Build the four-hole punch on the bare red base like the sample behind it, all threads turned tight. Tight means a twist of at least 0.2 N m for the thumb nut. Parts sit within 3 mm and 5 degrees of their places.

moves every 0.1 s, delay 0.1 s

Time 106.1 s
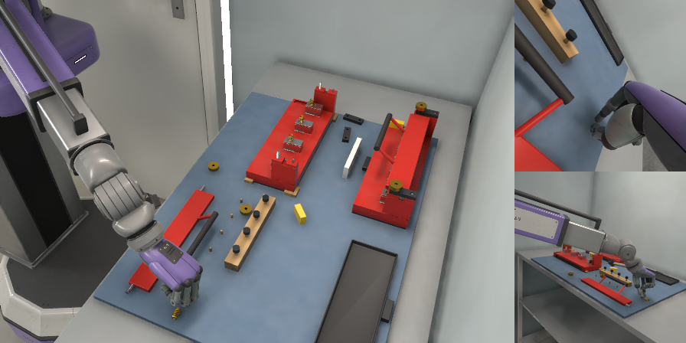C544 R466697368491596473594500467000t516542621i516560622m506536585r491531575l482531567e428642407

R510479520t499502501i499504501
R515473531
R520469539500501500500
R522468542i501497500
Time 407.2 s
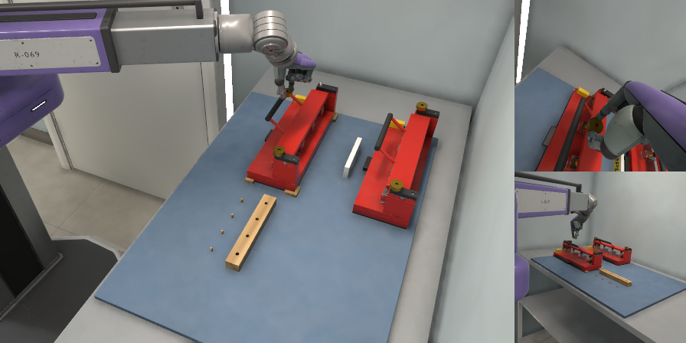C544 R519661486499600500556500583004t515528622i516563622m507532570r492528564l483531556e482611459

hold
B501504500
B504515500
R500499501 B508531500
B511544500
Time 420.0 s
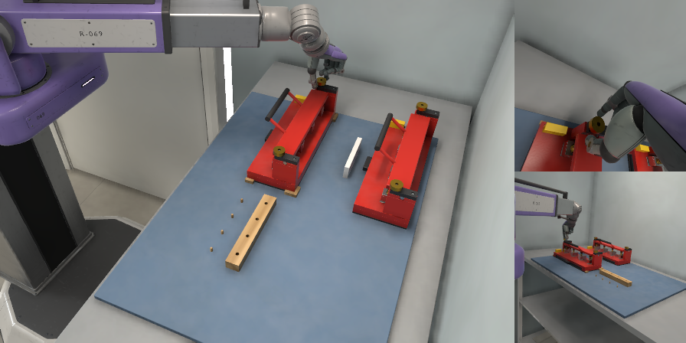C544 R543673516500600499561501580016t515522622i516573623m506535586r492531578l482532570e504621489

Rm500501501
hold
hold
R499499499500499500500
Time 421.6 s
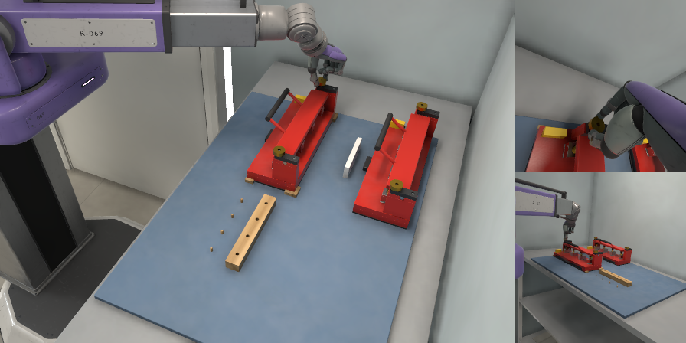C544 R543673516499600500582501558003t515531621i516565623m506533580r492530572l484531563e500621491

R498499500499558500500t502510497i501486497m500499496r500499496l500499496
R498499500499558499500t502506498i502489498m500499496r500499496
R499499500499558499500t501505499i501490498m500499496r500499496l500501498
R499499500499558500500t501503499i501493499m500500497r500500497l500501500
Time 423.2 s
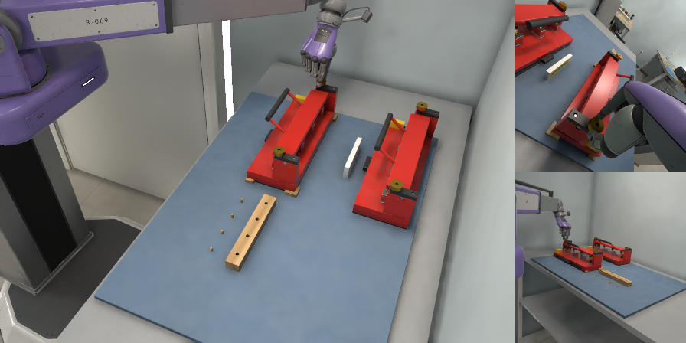C544 R543673516500600500457500410003t515530622i515564622m507533575r492529568l483531560e528621534

Rt502512496i502488497m500500499r500500498l500500499
Rt500499500i500501500m500500501r500500501l500500501
R499499500500487500500l500500501
R499499500501466500500t500499500i499500500r500500501
R498499499501449499500t500499500
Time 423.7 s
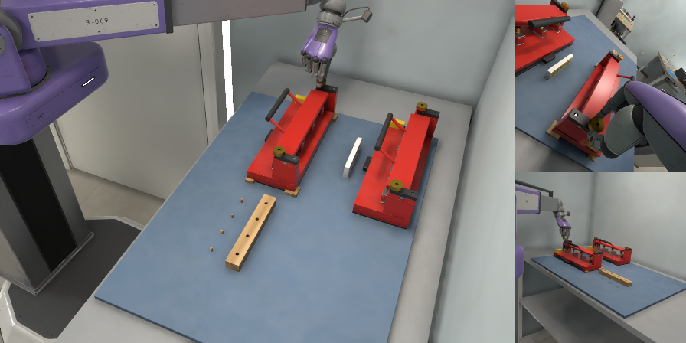C544 R543673516500600501462500407005t515529622i515567623m507533574r492529568l483530560e526621534

R498498499500443499500t500498500i500499500
R498498500500442499500t500495500i500503500m500500501l500500501
R499499500500442499500t500493500i500506500m500500505r499500503l500500502
R499499499500442498500t500495500i500506500m499502507r499502505l500499505
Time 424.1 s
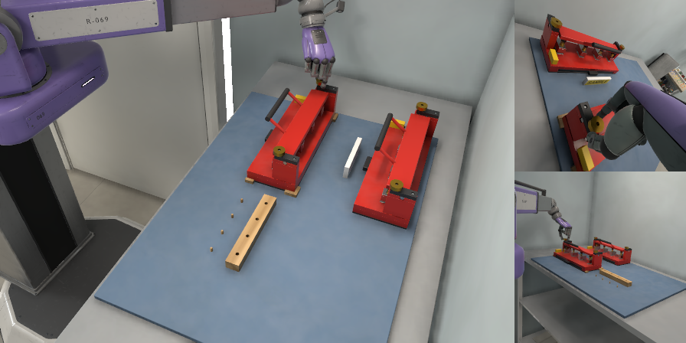C544 R543673516499600501535501406009t515527622i515568623m507533575r492529568l483530560e507621531

R499499499501441498500t500498500i500503500m499502507r499502505l500501508
R499498498501442499500m499502507r500502504
R499498498501442499500i500499500r500501503
R499499498501442498500m500501503r500500502l500502504
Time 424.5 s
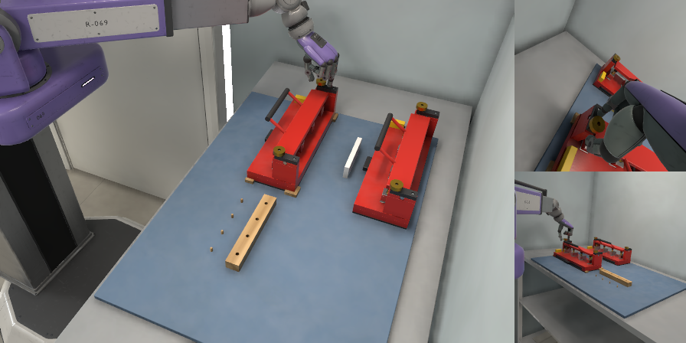C544 R543673516498600500588502452017t515522622i515573623m506535582r491531574l482530566e493621515

R499499498502442498500l500501502
R500499498502443499500r500500501l500501502
R501498498502442499500r500500501
R501498499502441499500
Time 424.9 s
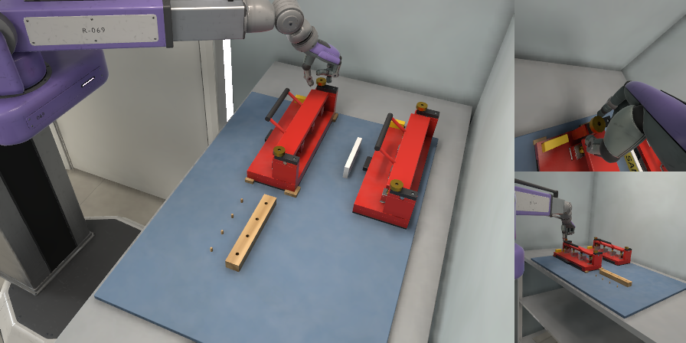C544 R542673516499600499592501540017t515522622i515573623m506536586r491532577l482532569e494621497

R500498499502442499500
R500498499502454500500l500500501
R500498499502476500500
R499498500501492501500
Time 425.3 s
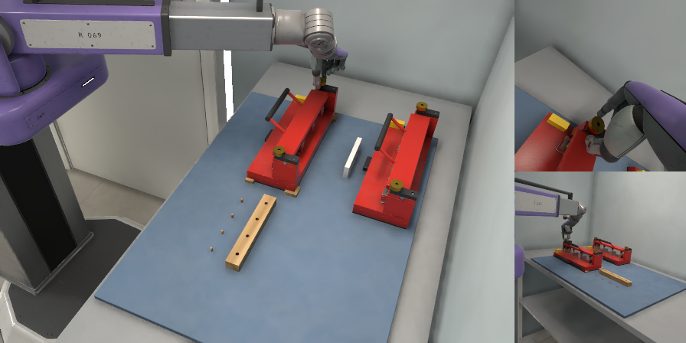C544 R543673516500600500538500592017t515522622i515572623m506536586r491532578l482532570e510622487

hold
R499499499
hold
hold
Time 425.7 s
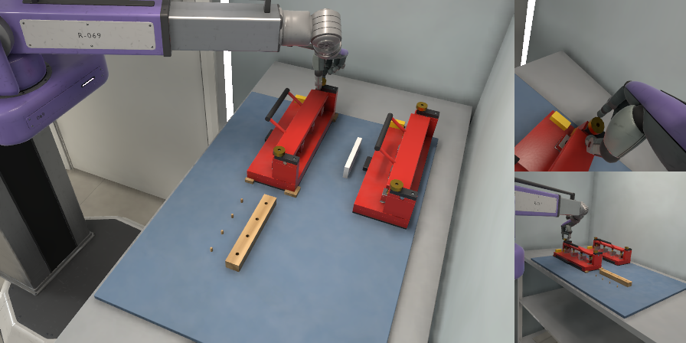C544 R543673516499600501532500595017t515522622i515572623m506536586r491532578l481532570e513622486

R499499500500501500500t500503500i500493499
Rt500505500
R500499499500502500500
Rt500504500
R499499499500502500500t500504500i500504500
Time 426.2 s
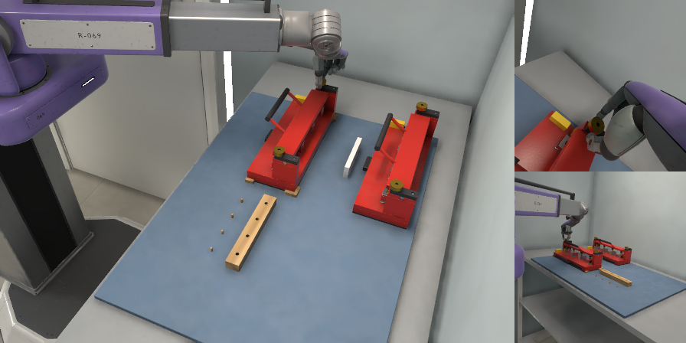C544 R543673516499600501533500594011t515525622i515567622m506536586r491532578l481532570e512622486

R499499499500505499500t500508498i501494499m500500499r500499498l501500499
R498499499500523500500t502521492i503479495m500499496r500499496l501500497
R498499500500543500500t504533483i506465486m500498496l502499496
R498499500499555500500t505535481i507463484m500498496r500499496l502499496
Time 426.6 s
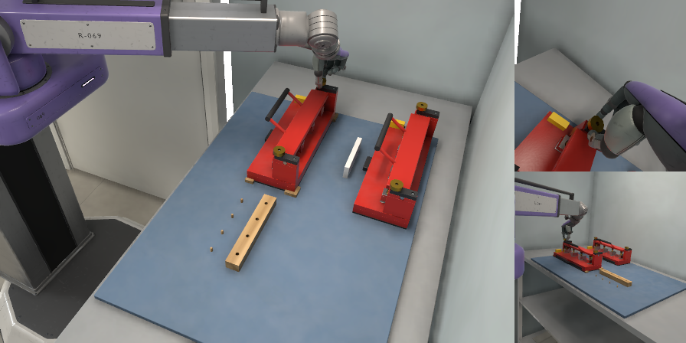C544 R543673516499600501546500589005t515531621i516566622m506536585r492531577l482532569e509622487

R498498500499558500500t506535481i507462483m500498496r500499496l502500496
R498498500499558500500m500499496r500499496l501500496
R498499500499558499500t506533482i506464484m500499496r500499496l501499496
R499499501499558499500t506529486i505468488m501499496r500499496l501499496
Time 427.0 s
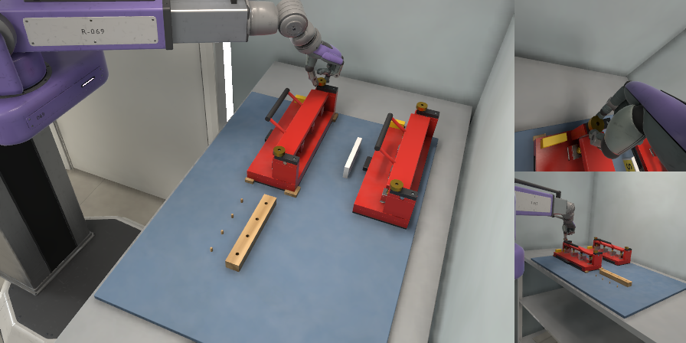C544 R543673516498600501595501531002t514532621i516565622m506534580r492530572l483531563e494621498

R499499501499558500500t505523489i503474491m501499496r500499496l501500496
R500499501499558500500t505519492i502478493m500499496r500499496
R500499500499557500500t504515495i503483496m500499496r500499496
R500499500499558500500t503513496i502486497m500499496r500500496l500501498
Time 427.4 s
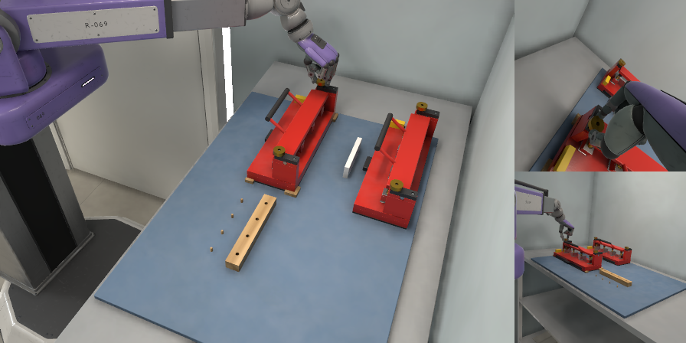C544 R543673516499600502588502453002t515531621i515565622m507533575r492529568l484530559e493621517

R500499501499558501500t503513496i502488497m500500496
R500499501499558502500t504514495i502487497r500500497
R500499501499558502500t504518494i502484496r500500497
R500499500499558502500t505524490i504476493l500500501
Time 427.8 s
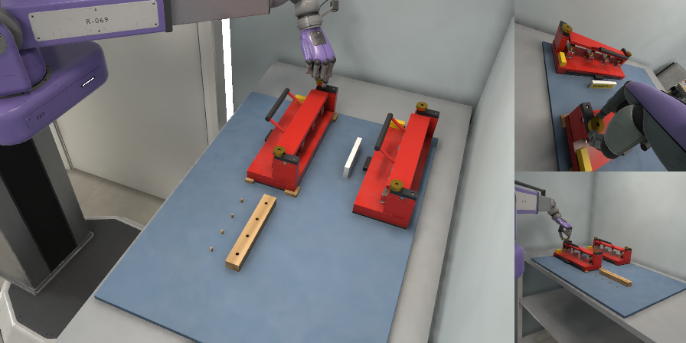C544 R543673516500600502526502404003t514530621i516565622m507532571r492529565l483531556e508621531

R500499500499555502500t505527488i505472490
R500498500499536501500t505528488i505471490
R500498499500514501500t505525489i504473491
Rt505524490i504475492
